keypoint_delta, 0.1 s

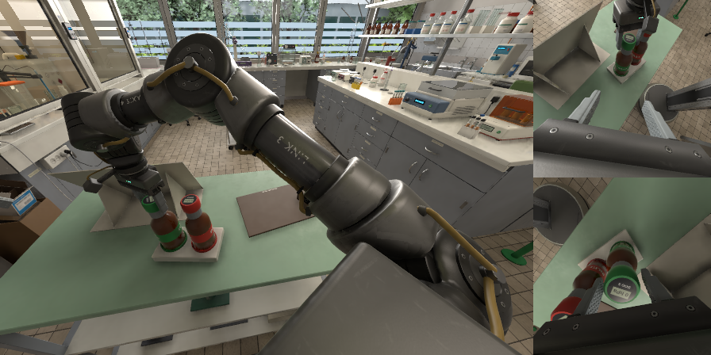R -333 389 361, 0 100 0, -93 0 38, 65. L -529 273 223, 52 77 36, 56 0 -83, 74. Head -39 39. Camera 616, 0 62 78, 100 0 0

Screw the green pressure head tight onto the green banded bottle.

R500500500506500536493500464 L500500499
